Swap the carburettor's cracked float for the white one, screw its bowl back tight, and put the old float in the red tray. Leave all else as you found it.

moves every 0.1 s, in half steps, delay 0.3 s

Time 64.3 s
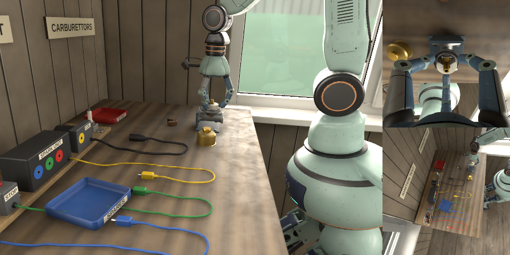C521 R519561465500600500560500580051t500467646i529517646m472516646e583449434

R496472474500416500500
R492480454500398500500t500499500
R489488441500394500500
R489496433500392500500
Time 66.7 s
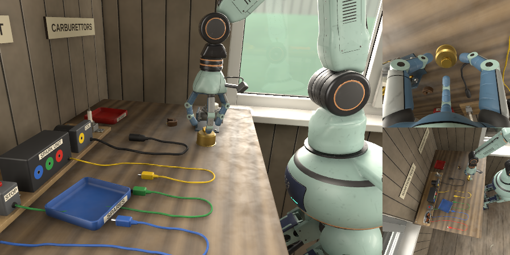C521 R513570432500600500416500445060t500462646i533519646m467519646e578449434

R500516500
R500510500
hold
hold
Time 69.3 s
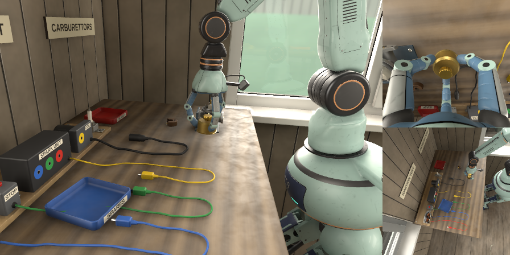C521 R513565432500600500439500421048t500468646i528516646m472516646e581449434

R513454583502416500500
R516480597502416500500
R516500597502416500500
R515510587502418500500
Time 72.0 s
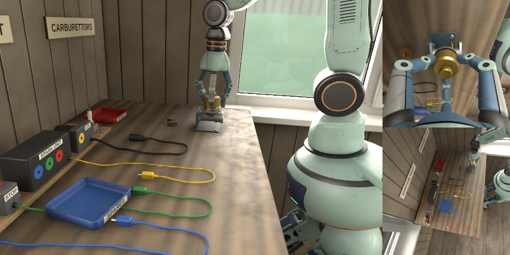C521 R519558465500600500578500437048t500468646i528516646m472516646e585448434

hold
hold
hold
R498502500
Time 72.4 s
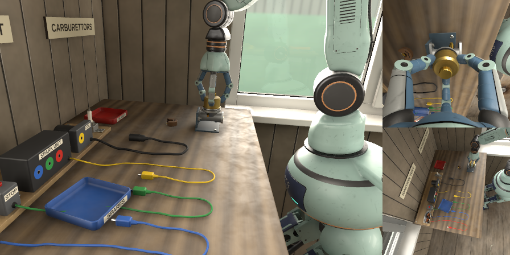C521 R519559465500600500578500437048t500468646i527516646m472516646e585448434

R498504500
R498506500
R500506500
hold
R500504500t500510497i489493496m512493496
Rt500503499i496498499m504498499
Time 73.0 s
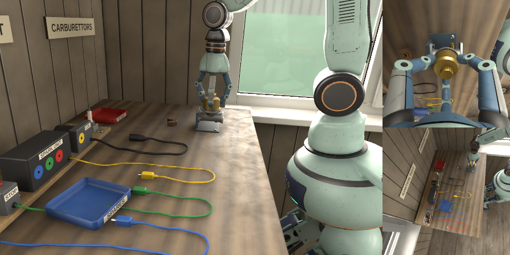C521 R519560465500600500578500437048t500468646i527516646m472516646e584448434

R500502500t500499500i501501500m499500500
Rt500497500i503502500m497501500
Rt500497500m497501500
hold
Ri501501500m499501500
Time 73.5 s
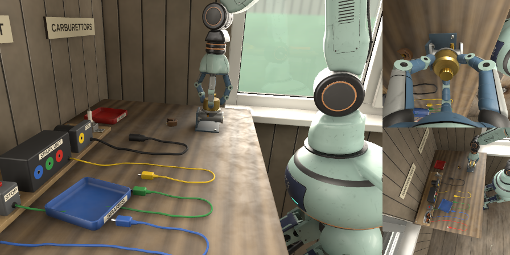C521 R519560465500600500578500437051t500466646i529517646m471517646e584448434

Rt500499500i501501500m499501500
Ri502501500
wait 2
R500490500
R500478500
R500470500
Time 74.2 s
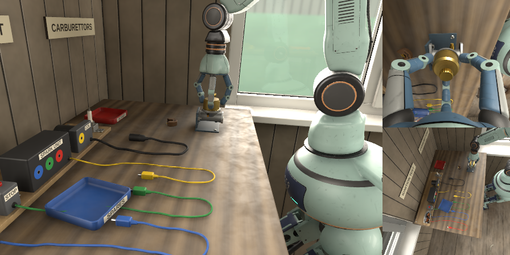C521 R519560465500600500578500437058t500463646i532519646m468518646e584448434

R500470500t500505500i496497500m505498500
R500480500t500511500i491494500m510495500
R500490500t500511500i491495500m510495500
R500496500t500509500i491495500m508495500
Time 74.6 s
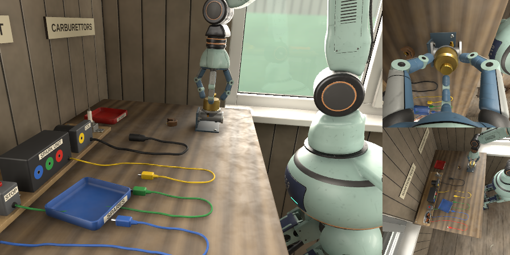C521 R519556465500600500578500437058t500463646i532519646m468518646e586448433

Rt500503499i496498499m504497499
Rt500503500i497499500m503498500
Rt500504501i497498501m503498501
Rt500503501m503498501
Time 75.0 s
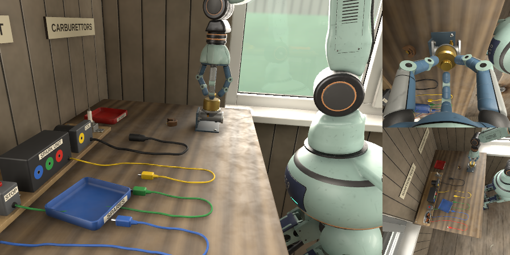C521 R519553465500600500578500437035t500475646i523513646m478513646e587448433

Rt500504500i497498500m504498500
Rt500506500i495497500m505497500
Ri495497500m505497500
Rt500505500m505497500
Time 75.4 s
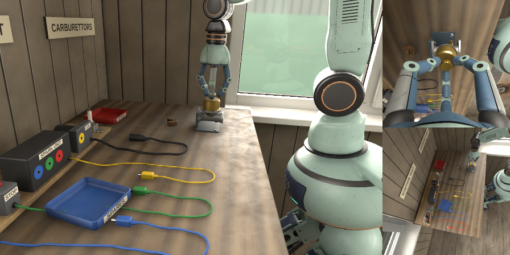C521 R519553465500600500578500437028t500479647i520511647m481511647e587448433

Rt500502499i499500499m502499499
Rt500506497i493496496m508496496
Rt500511494i487493493m513492492
Rt500515493i483490491m517490490
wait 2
R500500500500550500500
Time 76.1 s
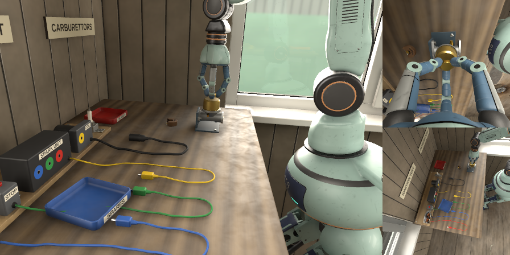C521 R519553465500600500578500437018t500483647i515509646m486508647e587448433

R500500500500600500500
R500500500500618500500
R500500500498620500500
R500500500498620500500
R500500500500620500500
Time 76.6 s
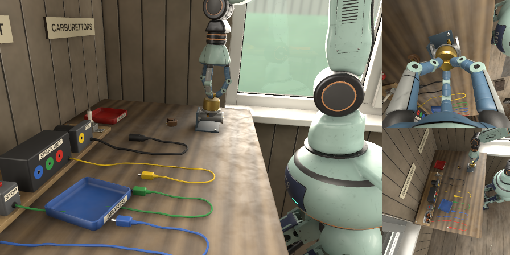C521 R518553465500600500541500409018t500484647i515508646m486509647e587448433

R500500498500618498500
R500500498498620500500m515489490
R500500500498622500500
R500500498500622500500
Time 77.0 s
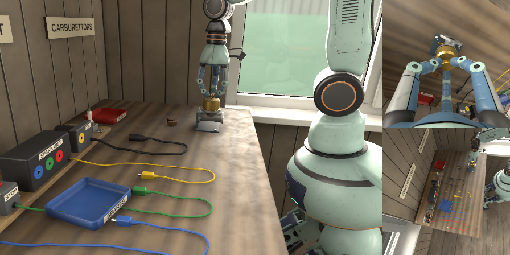C521 R519554465500600500454500411018t500484647i515508646m486509646e587448433

R500500498500620498500
R500500500498620500500
R500500500498620500500
R500500498500620500500
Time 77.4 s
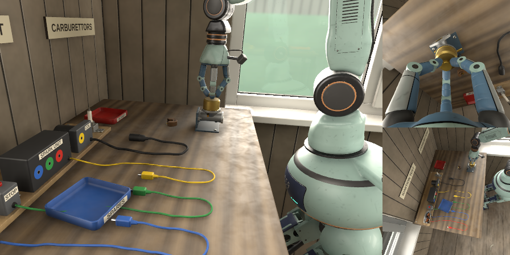C521 R519554465500600500405500470018t500483647i515508646m486508646e587448433

R500500498500622500500
R500500500500620500500
R500500500500620500500
R500500500500620500500
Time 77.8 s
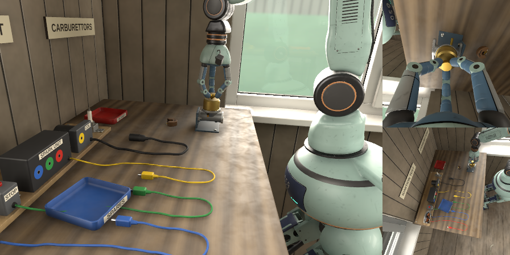C521 R519554465500600500417500556018t500484647i515508646m486508646e587448433

R500500500498620500500
R500500500498620500500
R500500500500622500500
R500500500500620500500
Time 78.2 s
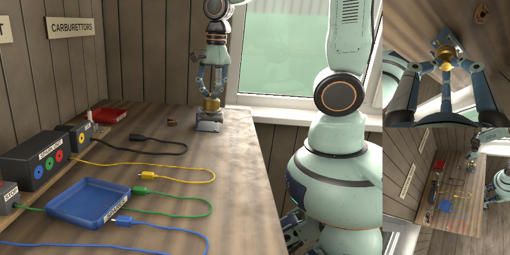C521 R519554465500600500502500600018t500484647i515509646m486508646e587448433

R500500500500620500500
R500500500500620498500
R500500500500620498500
R500500500500612500500
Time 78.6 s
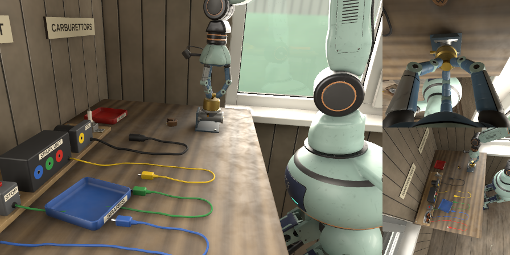C521 R519554465500600500573500569018t500484647i515508646m486508646e587448433

R500500500500570500500
R500500500500526500500i485491491m515488491
hold
hold
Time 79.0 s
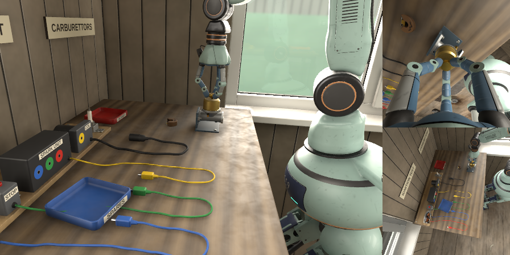C521 R519554465500600500599500489018t500484647i515508646m486508646e587448433

R500500500500498500500t500510495i488493494m512491493
R500500500500488500500t500504498i496498498m504497498
R500498500500450500500t500499500i501500500m499501500
R500500500500412500500t500497500i503501500m498502500
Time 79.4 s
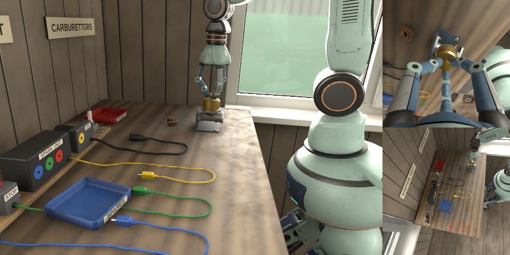C521 R519554465500600500597500477018t500484647i515508646m485508646e587448433

R500500500500394500500t500495500i504502500m497503500
R500500500500390500500
R500500500500386500500i502501500
R500500500500386500500m498501500
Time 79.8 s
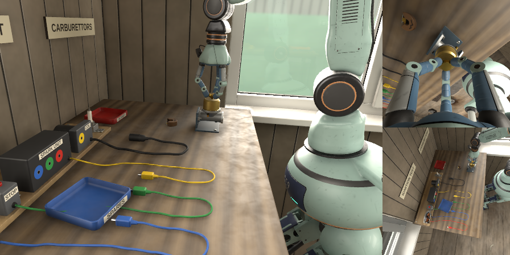C521 R519554465500600500599500513022t500481647i516510646m483509647e587448433

R500500500500388500500
R500500500500388502500
R500500500500388502500
R500500500500388500500
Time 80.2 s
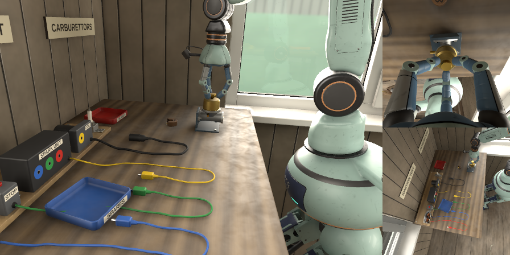C521 R519554465500600500557500582028t500477647i519511646m481511647e587448433

R500500500500390500500
R500500500500388500500
R500500500502388500500
R500500500502388500500
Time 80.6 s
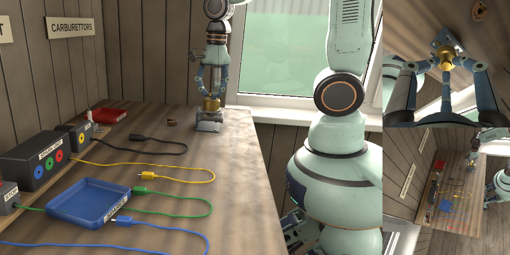C521 R519554465500600500478500598029t500477647i519511646m480511647e587448433

R500500500500388500500
R500500500500388500500
R500500500500388500500
R500500500500388500500
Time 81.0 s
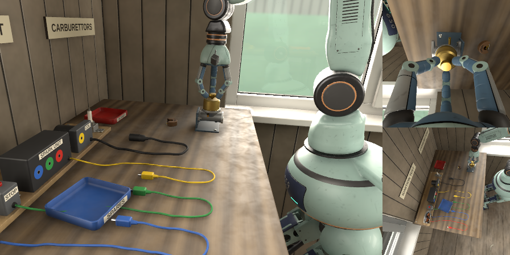C521 R519554465500600500413500549029t500477647i519511646m480511647e587448433

R500500500500388500500
R500500500500388500500
R500500500500388500500
R500500500502388502500
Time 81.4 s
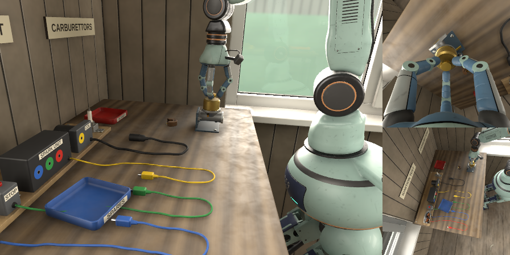C521 R519554465500600500405500468029t500477647i519511646m480511647e587448433

R500500500502388502500
R500500500500388500500
R500500500500388500500
R500500500500388500500
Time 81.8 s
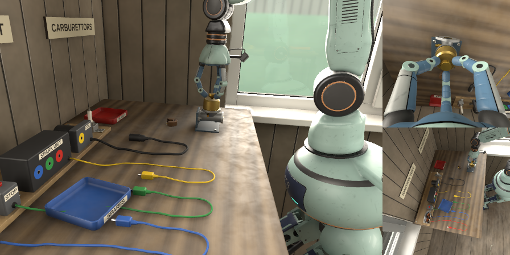C521 R519554465500600500460500408029t500477647i519511646m480511647e587448433

R500500500502388500500
R500500500502394500500t500506500i496498500m505497500
R500500500500436500500
Rt500506500i496498500
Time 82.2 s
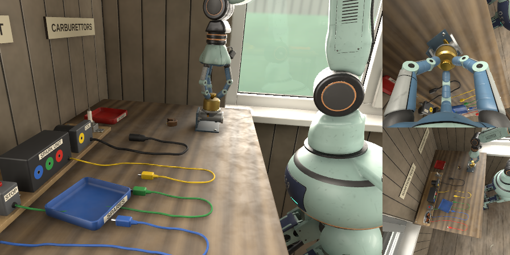C521 R519554465500600500541500409029t500477647i519511646m480511647e587448433

Rt500501500i496498500m505497500
Rt500502499i499499499m502499499
R500500500500502500500t500507497i493495496m508495496
R500500500500512500500t500513494i487492493m513492492
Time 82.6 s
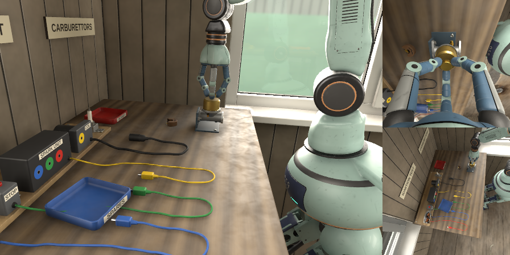C521 R519554465500600500580500440021t500482647i516510647m484509647e587448433

R500500500500552500500t500515493i484491491m516490490
R500500500500596500500
R500500500500614500500
R500500500500620500500
